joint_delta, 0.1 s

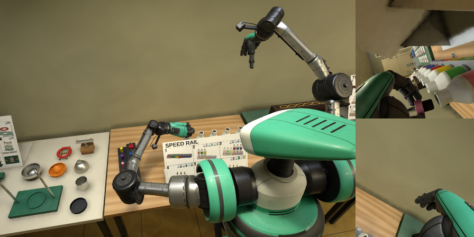R joints 137 16 -78 63 -94 106 -130, 496 -58 606, 0 0 -100, 100 -9 0, 96, tips 15 -12 123, 21 106 124, 4 106 125, -13 107 122, -28 104 102. L joints 51 68 -51 97 142 -57 -152, 516 188 214, 69 -58 -43, 64 77 -1, 20, tips 15 -29 124, 24 -64 125, 7 -63 125, -10 -43 56, -22 -42 51. Torso joints 280. Base. Camera -334 378 1049, 74 -12 -66, -16 -99 0

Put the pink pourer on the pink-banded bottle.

R500501500501500500501500 L493495503497503502484485t503477492i498513495m499512494r500500500l500500500 B500500500
